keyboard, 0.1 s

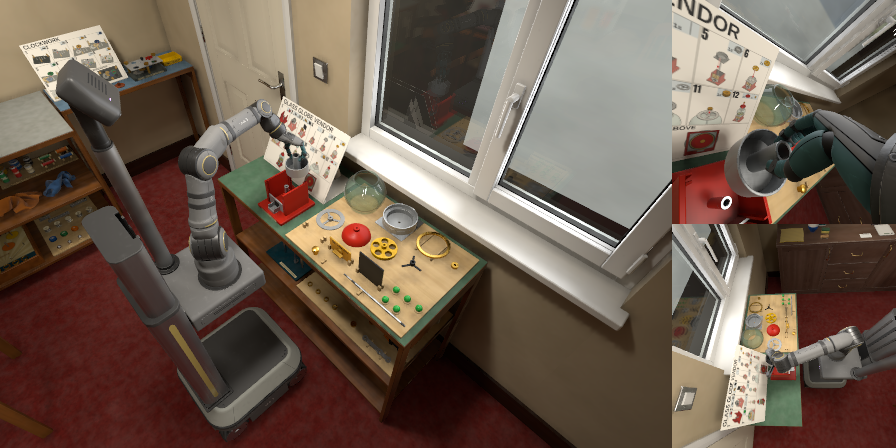R -147 881 1148, 1 100 -1, 98 -1 -18, 20, tips 13 23 104, 20 56 105, 5 55 105. Base. Camera 1920, 0 74 68, 100 0 0

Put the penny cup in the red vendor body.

> a8 f13 s5 x15
